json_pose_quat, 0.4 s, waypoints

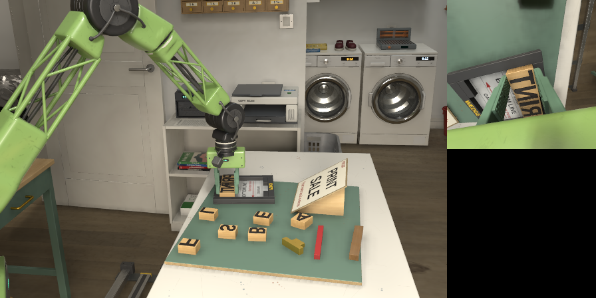R 822 181 32, 0 -1 -100, -89 46 0, 45. Base. Camera 284 -1084 651, 37 87 -33, 92 -40 -3
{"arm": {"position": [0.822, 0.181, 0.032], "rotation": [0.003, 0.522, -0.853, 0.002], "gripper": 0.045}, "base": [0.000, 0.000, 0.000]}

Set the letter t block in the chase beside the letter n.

{"arm": {"position": [0.822, 0.182, 0.030], "gripper": 0.060}}
